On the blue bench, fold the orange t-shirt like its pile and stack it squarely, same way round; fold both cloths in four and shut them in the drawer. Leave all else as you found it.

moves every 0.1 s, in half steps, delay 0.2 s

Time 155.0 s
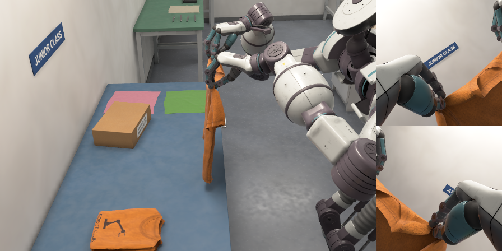C529 R522641647448583480422444470000t521547654i537559654m506561654e586695742 L521641582448583521577556468000t523448653i531430654m506439654e601642455

R528504504504492494500 L530498498496506494500
R530504502504490494500 L530500498498506494500
R530504502502488494500 L528502498498508494500
R530506502502488494500 L528502498498508494500
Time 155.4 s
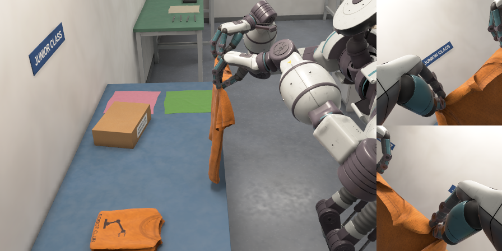C529 R530642648453586479423448463000t521547654i537559654m506561654e589694746 L528641582453586522577551463000t523448653i531430654m506439654e606641452

R528508502504488492500 L528502498496508494500
R526510502504488492500 L528502498496508492500e516490492
R524512504504486492500e512496514 L524504496496510490500e518490492
R518518502506484490500 L518506496496512490500
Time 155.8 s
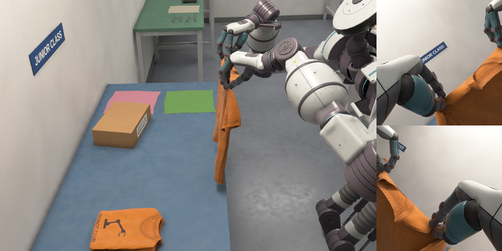C529 R535644648458588477424452457000t521547654i537559654m506561654e591694748 L534642581457588522577548458000t523448653i531430654m506439654e608641451

R512520502506484488500 L512508498496510490500
R506528500504488490500 L506516500496506490500
R502530500504496494500 L502524502496504494500
R500530500 L502528502496502496500
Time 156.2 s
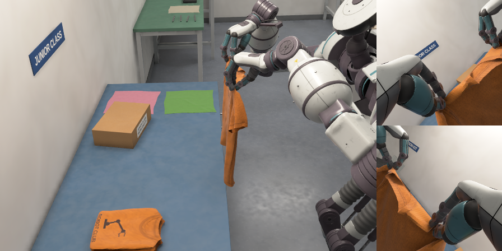C529 R540647648466591476426459447000t521547654i537559654m506561654e593694750 L538643580465591522577542451000t523448653i531430654m506439654e611640450

R500530500502500496500 L502528500498500496500
R502530500 L502528500
R502528500502500498500 L500530500498500498500
R500530500502500498500 L500532500498500498500
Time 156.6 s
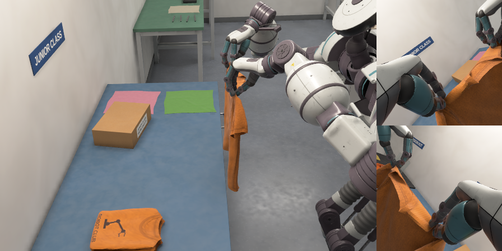C529 R540655648470593477426463445000t521547654i537559654m506561654e597697751 L539649581469593521578537449000t523448653i531430654m506439654e610642450

R500528500502500498500 L500530500498500498500
R500526500502500498500 L500528498498500496500
R500522500502500498500 L500524498
R498516500 L500518500
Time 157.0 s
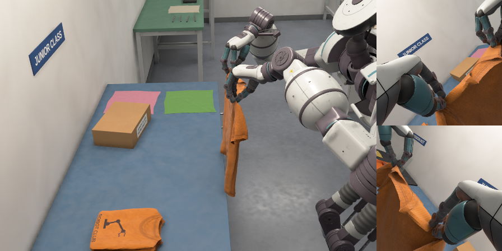C529 R541660648472593478425464444000t521547654i537559654m506561654e600700752 L539655581470593519578536449000t523448653i531430654m506439654e610643450

R500512500 L500512500
R500506500 L500506500
hold
hold
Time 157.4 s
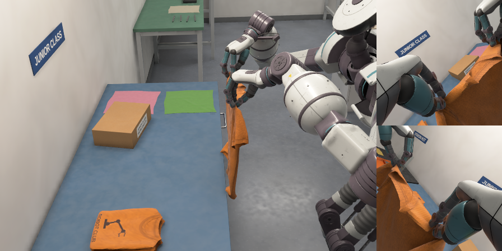C529 R541664648473594479425465444000t521547654i537559654m506561654e602701752 L539660581471594519578534448000t523448653i531430654m506439654e611645449

hold
hold
hold
hold
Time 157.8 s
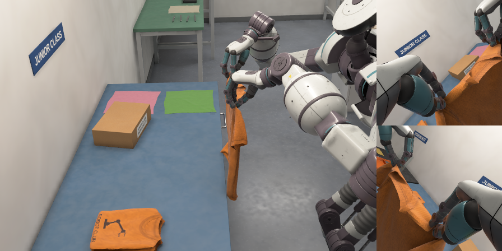C529 R540664648472594479425465444000t521547654i537559654m506561654e602701752 L539660581471594519578534448000t523448653i531430654m506439654e611645450

hold
hold
hold
hold
